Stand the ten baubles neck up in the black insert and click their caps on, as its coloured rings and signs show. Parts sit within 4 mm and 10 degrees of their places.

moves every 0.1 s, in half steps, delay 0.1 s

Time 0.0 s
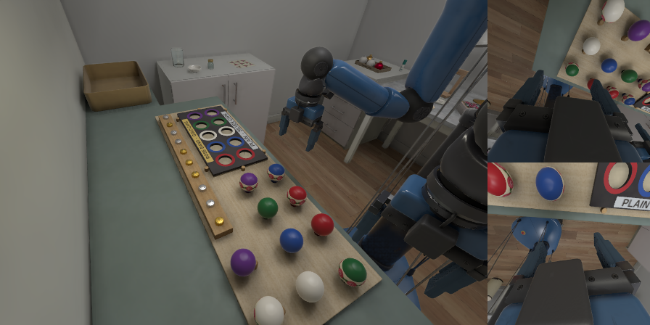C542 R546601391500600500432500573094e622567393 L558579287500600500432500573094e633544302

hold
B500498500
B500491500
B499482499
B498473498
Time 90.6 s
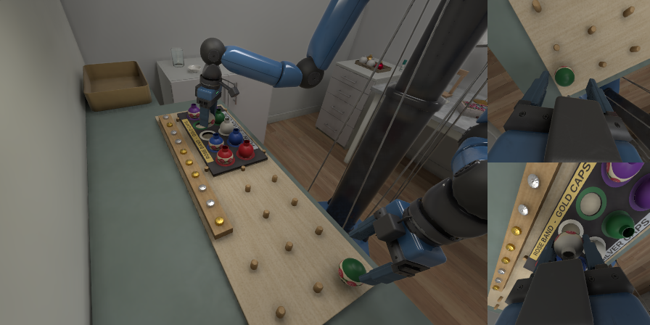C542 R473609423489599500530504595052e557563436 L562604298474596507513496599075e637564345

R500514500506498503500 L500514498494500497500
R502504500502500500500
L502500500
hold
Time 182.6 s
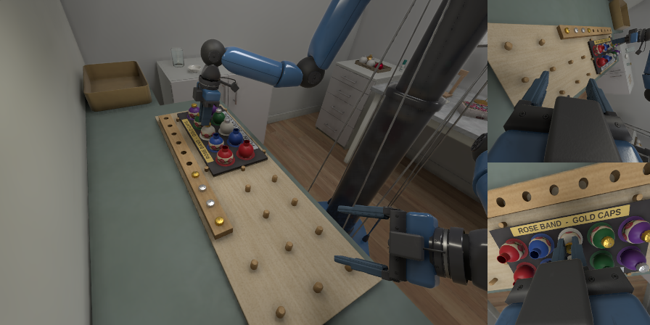C542 R470608422484598492454499589014e557563437 L548589303437558552514443581075e634561335

R502508500
R502502500
R500496500500500500517
hold
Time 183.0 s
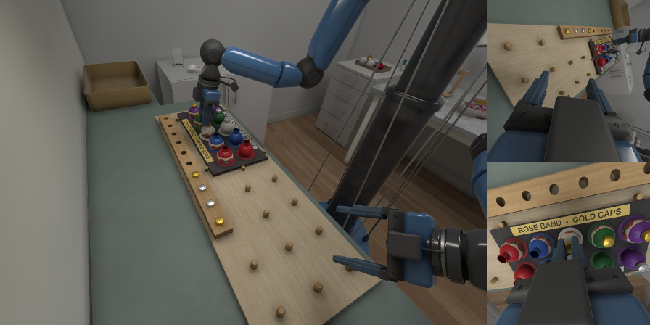C542 R470608422485599492454500589014e557564437 L547589303437558552514443581075e634561335

R502496500
hold
R502500502
R509510506
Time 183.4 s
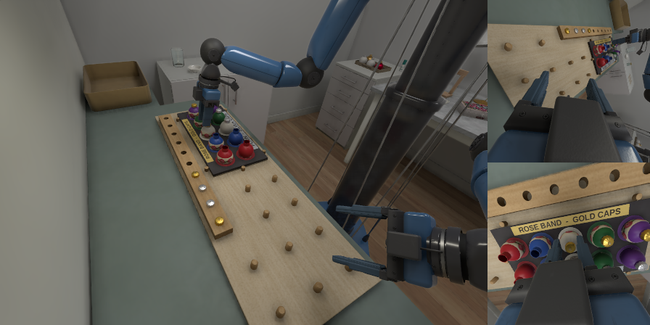C542 R470608422485599492454500589031e557564437 L547589303437558552514443581075e634561335

R515520509
R511514506
hold
R502500500
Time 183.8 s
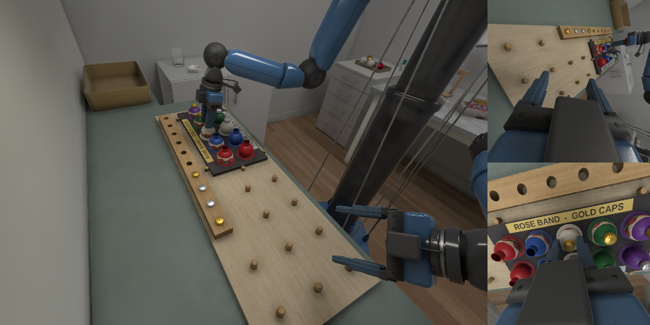C542 R472610423485599492454500589031e560564437 L547589303437558552514443581075e634561335

R500500500500500500469
hold
R500500500
hold
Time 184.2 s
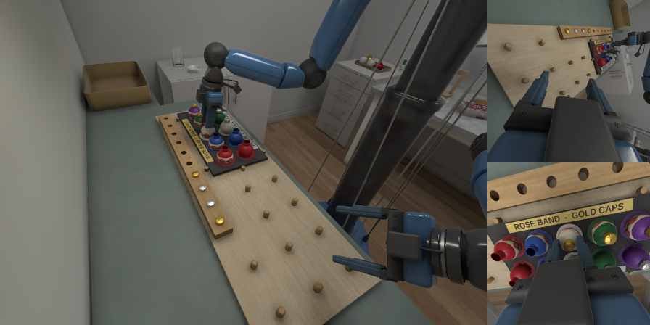C542 R472610423485599492454500589031e560564437 L547589303437558552514443581075e634561335

hold
hold
hold
R500496500
R500492500
